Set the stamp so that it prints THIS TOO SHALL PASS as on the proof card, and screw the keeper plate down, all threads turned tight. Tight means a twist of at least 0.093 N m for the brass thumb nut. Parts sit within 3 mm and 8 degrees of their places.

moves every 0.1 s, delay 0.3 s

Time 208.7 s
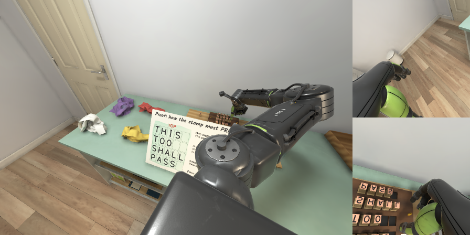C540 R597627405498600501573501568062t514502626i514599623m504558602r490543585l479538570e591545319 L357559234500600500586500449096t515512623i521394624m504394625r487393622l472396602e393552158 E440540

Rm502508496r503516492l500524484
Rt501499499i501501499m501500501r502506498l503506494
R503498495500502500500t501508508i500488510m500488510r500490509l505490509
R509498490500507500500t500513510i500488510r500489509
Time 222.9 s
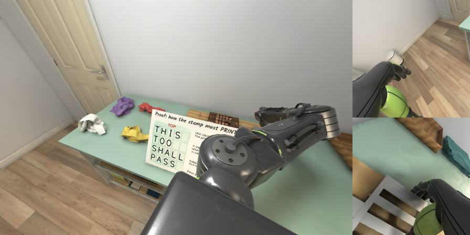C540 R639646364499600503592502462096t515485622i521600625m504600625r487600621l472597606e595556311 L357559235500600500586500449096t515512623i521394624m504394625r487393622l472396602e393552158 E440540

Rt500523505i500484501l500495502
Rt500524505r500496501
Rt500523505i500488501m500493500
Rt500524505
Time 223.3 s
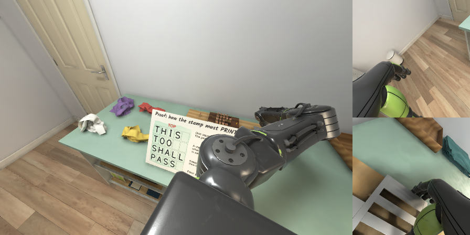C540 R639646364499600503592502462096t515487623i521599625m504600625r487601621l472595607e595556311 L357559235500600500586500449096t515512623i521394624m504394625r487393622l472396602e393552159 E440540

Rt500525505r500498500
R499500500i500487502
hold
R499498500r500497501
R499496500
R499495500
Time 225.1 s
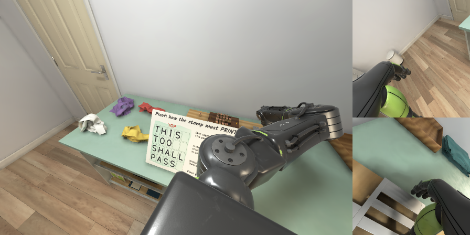C540 R640645364497600503592504462096t515486621i521608621m504607623r487611618l472607601e596555311 L357559235500600500586500449096t515512623i521394624m504394625r487393622l472396602e393552159 E440540

R500499499t496498498
R500498499t499502502
Rt496505503
Rt501504503
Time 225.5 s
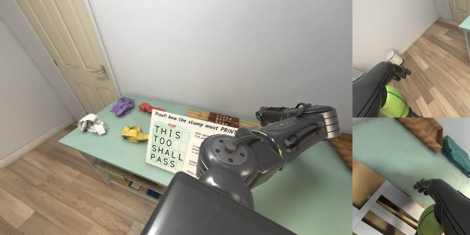C540 R640646364498600503592503462096t515474615i521615619m504615620r487616616l472612597e595556311 L357559235500600500586500449096t515512623i521394624m504394625r487393622l472396602e393552158 E440540

Rt499504501
Rt504502501
Rt504496498i500507495m500507495r500507495l500505495
R500497499t507493495
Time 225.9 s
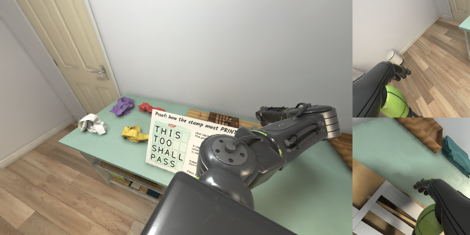C540 R640645364498600503592503462096t513477617i521615619m504615620r487616616l472612596e595556311 L357559235500600500586500449096t515512623i521394624m504394625r487393622l472396602e393552159 E440540

R499496500500500499500t502493495i500505496
R499496501499500497500t498496497
R498496503498499495500t496499499
R498496503498499494500l499504497
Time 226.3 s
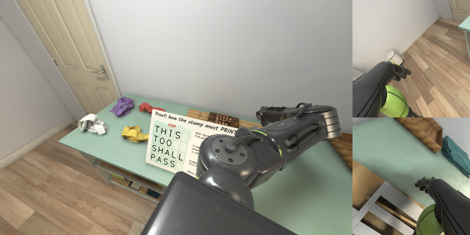C540 R640645364498600502592502462096t519474615i521621615m504621616r487622612l473614595e595556311 L357559235500600500586500449096t515512623i521394624m504394625r487393622l472396602e393552159 E440540

R498496503498499494500
R498497502497500495500
R498498501498500497500
hold
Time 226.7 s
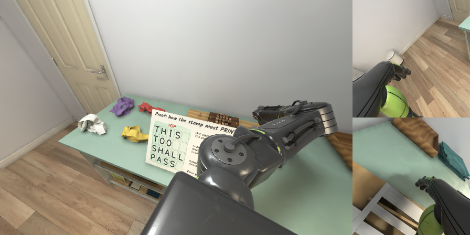C540 R640644365506600500593495463096t515472614i521621614m504622615r487623611l472617593e594555313 L357559235500600500586500449096t515512623i521394624m504394625r487393622l472396602e393552158 E440540

hold
R497497500501500502500
R493496501502500505500
R489497501503500507500
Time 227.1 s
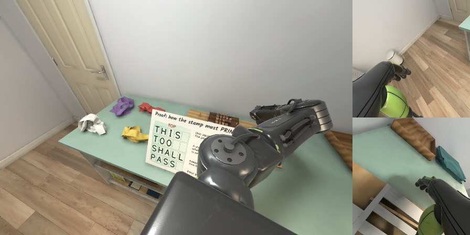C540 R640644366509600497593490463096t514473614i521621614m504622615r487623611l472618591e593555316 L357559235500600500586500449096t515512623i521394624m504394625r487393622l472396602e393552158 E440540

R487498502504500509500
R489499502503500508500
R490499502502500507500
R494498501502500504500
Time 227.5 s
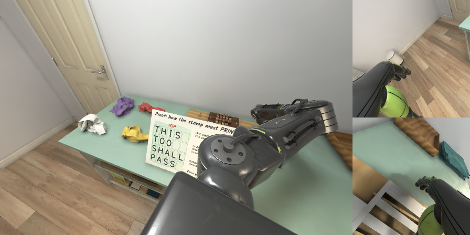C540 R636643367499600502593501463096t514473614i521621614m504622615r487623611l471618591e595554313 L357559235500600500586500449096t515512623i521394624m504394625r487393622l472396602e393552158 E440540

hold
hold
hold
Rt495503502i502497502m500498503r499498503l497497504
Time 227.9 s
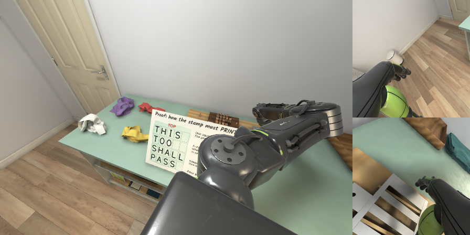C540 R633642368493600504593508463096t514473614i521621614m504622615r487623611l471618591e595554311 L357559235500600500586500449096t515512623i521394624m504394625r487393622l472396602e393552158 E440540

Rt496510506
Rt496511506i501497502m500498503r499498503l497495504
Rt495509504i500497502m500497503r500497502l499497502
Rt493507502i500497502r500497502
Rt493505501i500497502m500497503r500499502l499502498
Rt492504500i500497502m500499502r500499501l500502498
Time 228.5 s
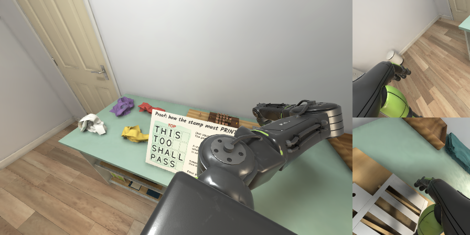C540 R633642368493600504593508463096t510482619i523618616m504620618r486621615l469612597e595554311 L357559235500600500586500449096t515512623i521394624m504394625r487393622l472396602e393552158 E440540

Rt493503499i500497502m500500501r500501500
Ri500499501m500502500r500502499
Rt498501500m500503500l499502498
Ri500501500
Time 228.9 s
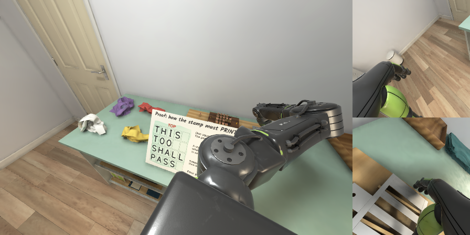C540 R633642368493600504593508463096t500488620i522614619m504618622r486619617l469609599e595554311 L357559235500600500586500449096t515512623i521394624m504394625r487393622l472396602e393552158 E440540

Ri500502500m500502500r500501500
Rt499497499i500499501m500500501r500499501l499502498
Rt500507502i501507496m500500501
Rt501504501m500500501
Rt501505501i501507496l500502498
Ri501506497
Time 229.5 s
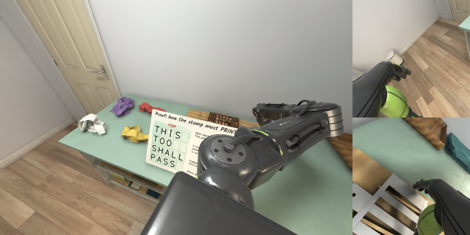C540 R633642368493600504593508463096t497489620i523615620m504621622r486621616l469608600e595554311 L357559235500600500586500449096t515512623i521394624m504394625r487393622l472396602e393552158 E440540

hold
Rt500499500i500504498l499502499
Ri500504497
hold
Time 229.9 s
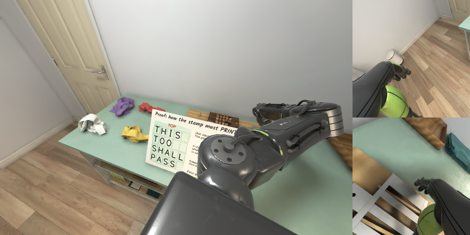C540 R633642368493600504593508463096t497494621i524623615m504621623r486620616l470607600e595554311 L357559235500600500586500449096t515512623i521394624m504394625r487393622l472396602e393552158 E440540

Ri500503498l500502498
Ri500503498l500502498
hold
Rt500499500i500503498l499502498
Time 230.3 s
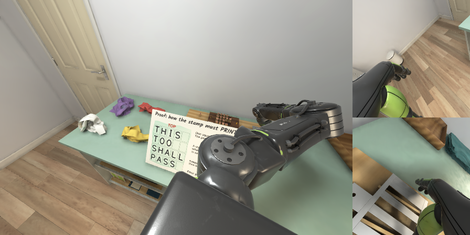C540 R633642368493600504593508463096t497493621i524626613m504621623r486620616l469609599e595554311 L357559235500600500586500449096t515512623i521394624m504394625r487393622l472396602e393552158 E440540

R500499500
R502499503499500498500
R504499506498500497500t500501500l499502498
R505499507498500496500t500501500
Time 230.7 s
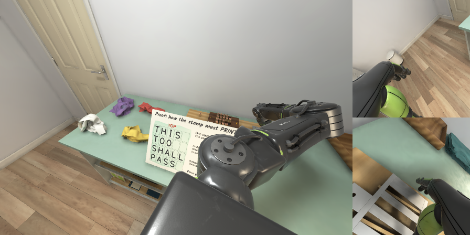C540 R633642368493600504593508463096t497492621i524630611m504621623r486620616l470607600e595554311 L357559235500600500586500449096t515512623i521394624m504394625r487393622l472396602e393552158 E440540

R505500506498500496500
R504501504498500497500t500499500l500502498
R502501502499500498500
R501501499
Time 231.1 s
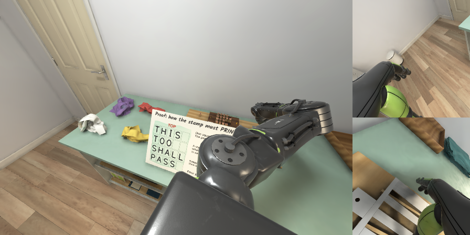C540 R635643371498600502593503463096t498493621i524630611m504621623r486620616l470607601e594555315 L357559235500600500586500449096t515512623i521394624m504394625r487393622l472396602e393552158 E440540

R502501498t500501500l499502499
R503500498
R504499498
R504501497t500496499l500502498
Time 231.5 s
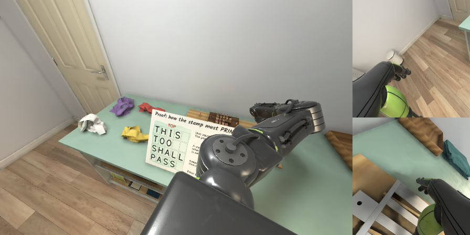C540 R636644371500600500593500463096t497492621i524630611m504621623r486620616l470606601e592557317 L357559235500600500586500449096t515512623i521394624m504394625r487393622l472396602e393552158 E440540

R505503497t501496499l500502498
R504503497t501497499
R503504498l499502499
R503503498
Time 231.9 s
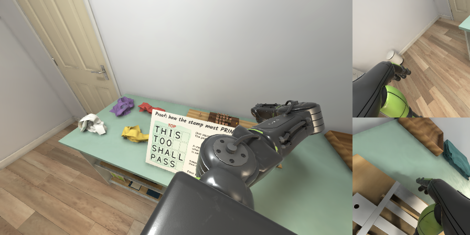C540 R638645371500600500593500463096t497489620i524630611m504621623r486620616l470607600e592558317 L357559235500600500586500449096t515512623i521394624m504394625r487393622l472396602e393552158 E440540

hold
R501501498l500502498
Rl500502498
hold
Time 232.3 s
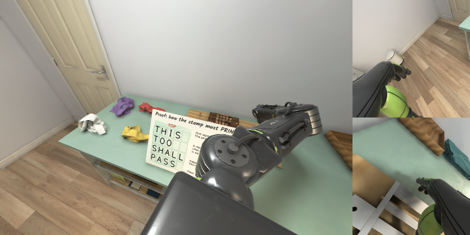C540 R640646370499600500593501463096t497483618i524630611m504621623r486620616l469608600e592559317 L358559235500600500586500449096t515512623i521394624m504394625r487393622l472396602e393552159 E440540

Rl499502498
R500500499
R500499499
R500497499l500502498
R500496499
hold
R500497499t502500501l499502499
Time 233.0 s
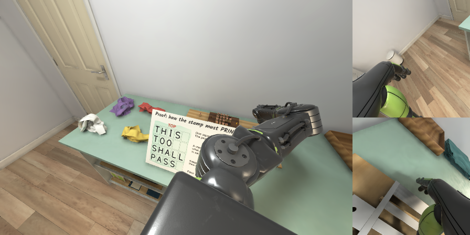C540 R640646370499600500593501463096t497484618i524630611m504621623r486620616l470607601e592559317 L358559235500600500586500449096t515512623i521394624m504394625r487393622l472396602e393552158 E440540

hold
R500499499t503499500
R501501499t502500500l500502498
R501502499l500502498
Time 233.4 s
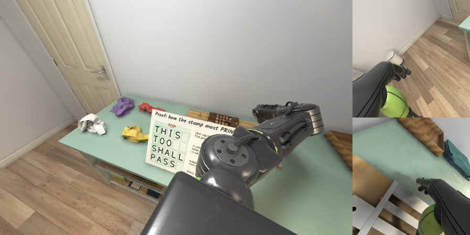C540 R640645370500600500593500463096t498486619i524630611m504621623r486620616l470606601e592558317 L357559235500600500586500449096t515512623i521394624m504394625r487393622l472396602e393552158 E440540

R500502499
Rl499502499
hold
Rt501501500
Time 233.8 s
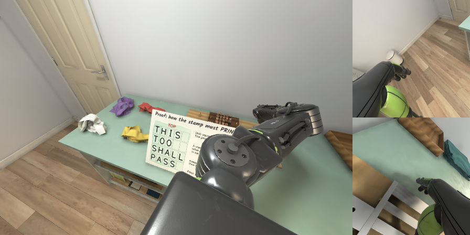C540 R641646370500600500593500463096t501485619i524630611m504621623r486620616l470607600e592559317 L357559235500600500586500449096t515512623i521394624m504394625r487393622l472396602e393552158 E440540

Rl500502498
Rt495499499l500502498
Rt495503501
Rt496506502l499502498
Rt499507502
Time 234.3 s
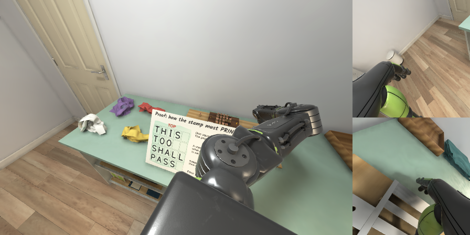C540 R640646370500600500593500463096t502485619i524630611m504621623r486620616l470609599e592559317 L357559235500600500586500449096t515512623i521394624m504394625r487393622l472396602e393552158 E440540

Rt501514504
Rl499502498
hold
Rt501505501
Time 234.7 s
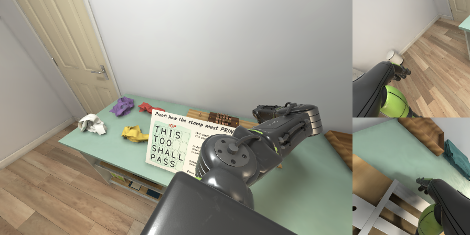C540 R640646370500600500593500463096t497489620i524630611m504621623r486620616l470608600e592559317 L357559235500600500586500449096t515512623i521394624m504394625r487393622l472396602e393552158 E440540

Rt501505501l500502498
Rt501507501
Rt501508501
Rt500508501l499502499
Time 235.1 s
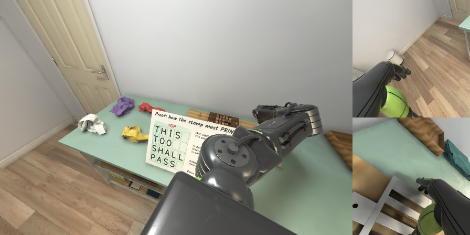C540 R640646370500600500593500463096t498499623i524630611m504621623r486620616l470607601e592559317 L357559235500600500586500449096t515512623i521394624m504394625r487393622l472396602e393552158 E440540

Rt500506501
Rt499493499
Rt501494499r500498501l500502498
Rt502494499m501500499l500502498
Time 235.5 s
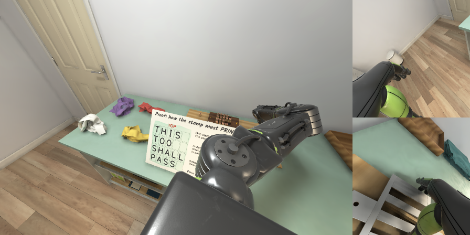C540 R640646370500600500593500463096t498506624i524630611m504621623r486620616l470606601e592559317 L357559235500600500586500449096t515512623i521394624m504394625r487393622l472396602e393552158 E440540

Rt502494499
Rt502493499r500500501l499502499
Rt501493499r500501500
Rt501493499m499500501
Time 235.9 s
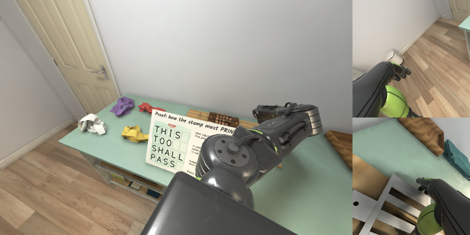C540 R641646370500600500593500463096t499501623i524630611m504621623r486619617l470607600e592559317 L357559235500600500586500449096t515512623i521394624m504394625r487393622l472396602e393552158 E440540

Rt500493498l500502498
Rt500494498l500502498
Rt500495498
Rt500494498l499502498
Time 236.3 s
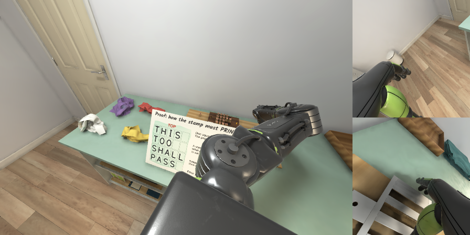C540 R640646370500600500593500463096t501494622i524630611m504622622r486620617l469609599e592559317 L357559235500600500586500449096t515512623i521394624m504394625r487393622l472396602e393552158 E440540

Rt501495499
Rt501496499
Rt500497499l500502498
Rt500499500
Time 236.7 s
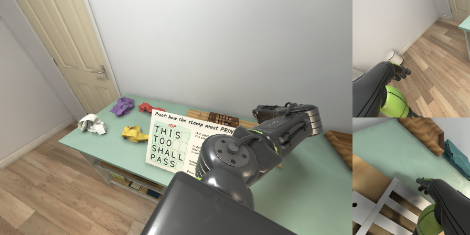C540 R640646370500600500593500463096t501488620i524630611m504622623r486620617l470608600e592559317 L357559235500600500586500449096t515512623i521394624m504394625r487393622l472396602e393552158 E440540

R499499499t499500500
R499499499501501501500t498502500l499502499
R499499498501502501500t497503500
R499499497501502501500t497504500
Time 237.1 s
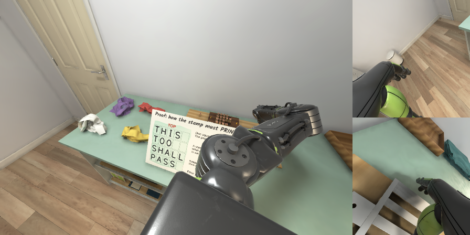C540 R640647370500600500593500463096t501485620i524630611m504622623r486620617l470607601e592559317 L357559235500600500586500449096t515512623i521394624m504394625r487393622l472396602e393552158 E440540

Rt498505501l499502498
R499499498500501500500l500502498
R499499498500501500500t497500500
Rt495497498l500502498
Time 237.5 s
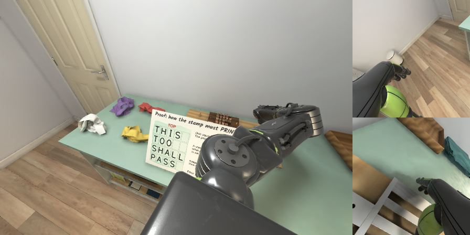C540 R640647369498600502592502461096t499489620i524630611m504622623r486620617l469608600e592559316 L357559235500600500586500449096t515512623i521394624m504394625r487393622l472396602e393552158 E440540

R500499499t495498498
Rt500502500
Rt503504502l499502499
Rt502502502i499494505m500492503r501493503
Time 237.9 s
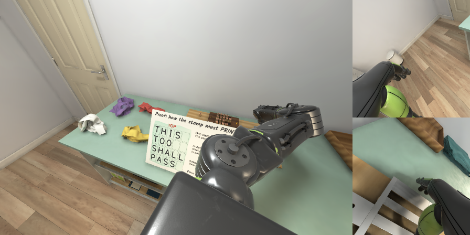C540 R640647369498600502592502460096t494488619i524630611m504622623r486620617l470607601e593560316 L357559235500600500586500449096t515512623i521394624m504394625r487393622l472396602e393552158 E440540

Rt500493498i498495504
Rt500501500m500492502r501492503l499502498
Rt501502501i499497502m500496501r500494502l500502498
Rt503510503i500495503m500497500r500495501
Rt503516504i500495503m500497500r500496501l500502498
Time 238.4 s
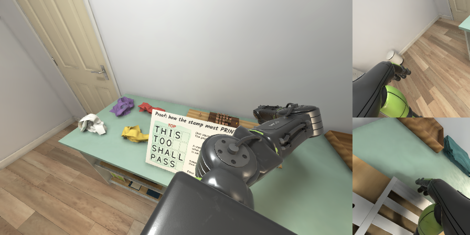C540 R640647369498600502592502460096t495488619i523625614m504615625r487614620l469609600e593560316 L357559235500600500586500449096t515512623i521394624m504394625r487393622l472396602e393552158 E440540

Rt503516504i500494503
Rt504513504i499494503m500497500r501497501
Ri499494503r501493502l499502499
Ri499493503m500496500
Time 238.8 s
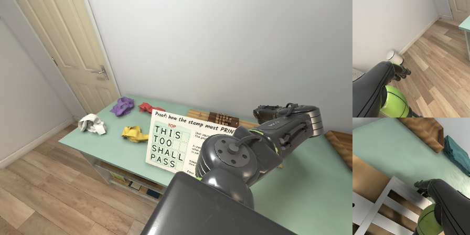C540 R640647369498600502592502460096t497495622i522619618m504611626r487609621l470607600e593560316 L357559235500600500586500449096t515512623i521394624m504394625r487393622l472396602e393552158 E440540

Ri500493503m501495501r501492502
Ri500493503m501494501l499502498
Ri500493503m500493501r500492502
hold
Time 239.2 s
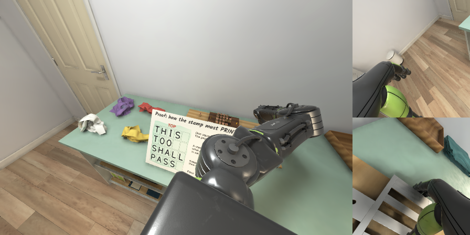C540 R640647369498600502592503460096t499496623i521612622m504609625r488610621l470608600e593560316 L357559235500600500586500449096t515512623i521394624m504394625r487393622l472396602e393552159 E440540

R498498500
R498497500
R499497500
R500497500
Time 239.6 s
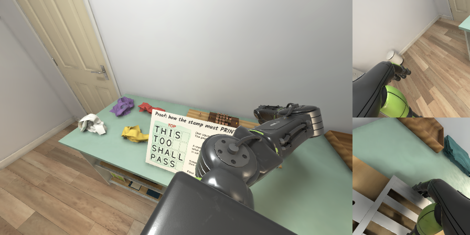C540 R640647369498600502592503460096t500494623i522610623m504607626r488608621l469607600e593560316 L357559235500600500586500449096t515512623i521394624m504394625r487393622l472396602e393552159 E440540

R499496500
R499497499
hold
hold
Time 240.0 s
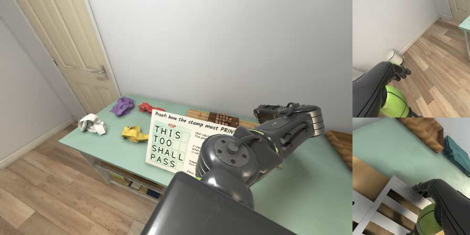C540 R640646369498600502592503460096t500494623i522609623m504606626r488607621l469607600e593559316 L357559235500600500586500449096t515512623i521394624m504394625r487393622l472396602e393552158 E440540

hold
R501499498
R502499498
R503500498
hold
R500500499
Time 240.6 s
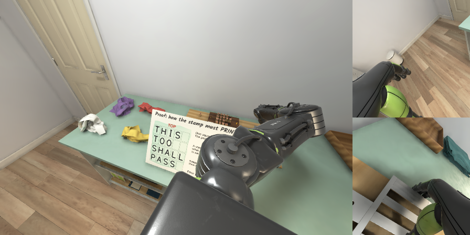C540 R640646369498600502592502460096t501494623i522609623m504606626r488606622l469607600e593559316 L357559235500600500586500449096t515512623i521394624m504394625r487393622l472396602e393552158 E440540

hold
R500499499
R500499499
R500498499
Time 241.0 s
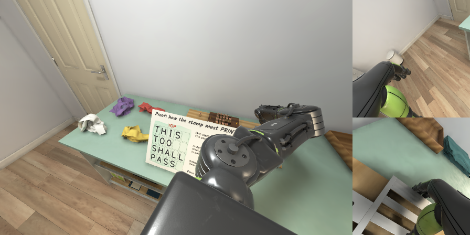C540 R641646369498600502592503460096t500493622i522609623m504606626r488606622l469608600e593559316 L357559235500600500586500449096t515512623i521394624m504394625r487393622l472396602e393552158 E440540

R500491499
R499483499
R499474499
R498468500i499498501m500503499r500503499
R498471499m500505499r500506499
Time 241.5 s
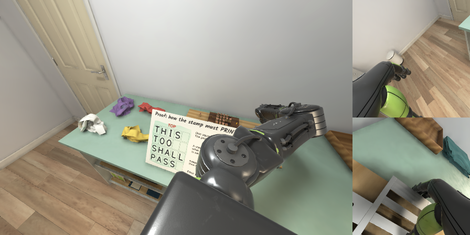C540 R641644369498600502592503460096t501495623i522608623m504605626r488606622l469608600e593558315 L357559235500600500586500449096t515512623i521394624m504394625r487393622l472396602e393552158 E440540

R499479499i500501500m500504499r500505499
R499489500m500501500r500501500
Rm500499500r500499500
hold
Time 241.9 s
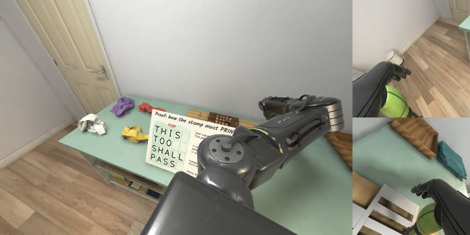C540 R641631369498600502592502460083t501507626i521604625m504607625r488608621l469608600e595549312 L357559235500600500586500449096t515512623i521394624m504394625r487393622l472396602e393552158 E440540

hold
Rt501499500
Rt504494500
Rt509487499l500501499
Rt512483498l502499501
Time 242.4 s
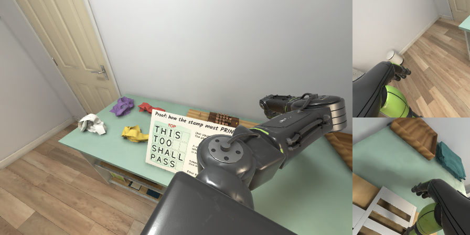C540 R641630369498600502592502460083t501507626i521605624m504607625r488607622l469608600e594549312 L357559235500600500586500449096t515512623i521394624m504394625r487393622l472396602e393552158 E440540

Rt510486498l502497502
Rl502498501
Rl501498501
hold
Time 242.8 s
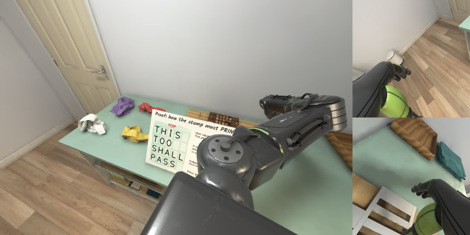C540 R641630369498600502592502460096t513491624i521605624m504607625r488607622l471606601e595549312 L357559235500600500586500449096t515512623i521394624m504394625r487393622l472396602e393552158 E440540

hold
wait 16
R493498500499500500500t500510501i500488501m500491500r500492500l500494503
R487498502497500501500i500486501m500488500r500488500l500491505
R481499504495499502500i500494500m500488500r500488500
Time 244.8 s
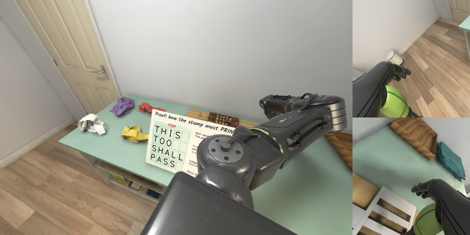C540 R641630369498600502592502460096t515488623i521605624m504607625r488607622l472604602e595549312 L357559235500600500586500449096t515512623i521394624m504394625r487393622l472396602e393552158 E440540

R477499505495499502500t500506500i500497500m500495500r500495500
R474499505494499502500i500498500m500499500r500497500l501497501
R473500505494499503500t500510501i500493500m500499500r500498500
R472504505494499503500t500501500i500499500m500498500
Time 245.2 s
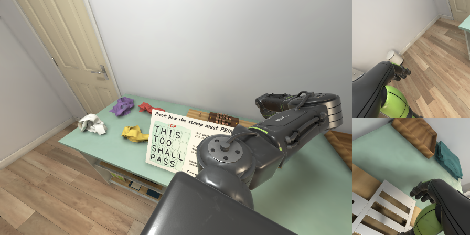C540 R635630370496600496592502461081t515498624i521594625m504594625r488595622l472596607e593549314 L357559235500600500586500449096t515512623i521394624m504394625r487393622l472396602e393552158 E440540

R474507504494499502500
R478512504495499502500
R483515504496500502500i500501500
R489515502497500501500
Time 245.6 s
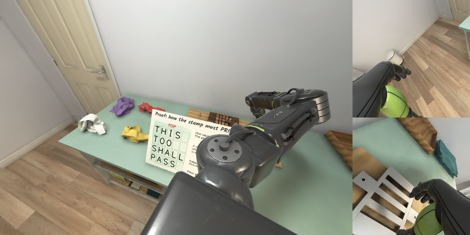C540 R623632372493599487593502462072t515504625i521590625m504593625r488592622l473594607e591549319 L357559235500600500586500449096t515512623i521394624m504394625r487393622l472396602e393552158 E440540

R494513500
R497510499
R499506499
R500502499
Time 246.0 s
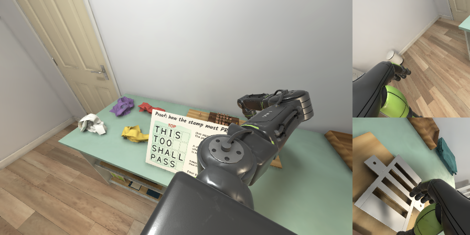C540 R617638373491598482593502463075t515502624i521591625m504592625r488592622l473594607e587552325 L357559235500600500586500449096t515512623i521394624m504394625r487393622l472396602e393552158 E440540

hold
hold
R500502500
R500506500
R499507500
